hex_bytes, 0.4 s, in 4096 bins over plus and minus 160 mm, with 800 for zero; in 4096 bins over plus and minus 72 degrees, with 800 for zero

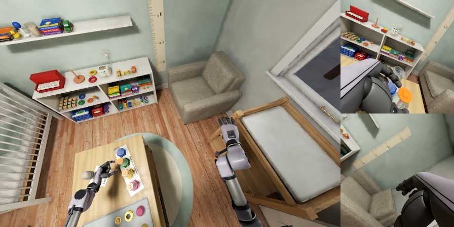R 315 637 248, 29 82 49, -19 -45 87, 96, tips 15 -12 123, 26 105 124, 5 106 125, -16 106 122, -40 102 103. L -381 854 60, 70 55 47, 61 -11 -78, 27, tips 15 -18 124, 23 -76 126, 5 -44 74, -11 -40 66, -27 -37 59. Base. Camera 1800, 0 87 49, 100 0 0

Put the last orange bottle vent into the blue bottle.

8008008008008008000008008008008008008008008008008008008008008008007F385B76686280F7C9B7E800800800800800800800800800800800800800800800800800800
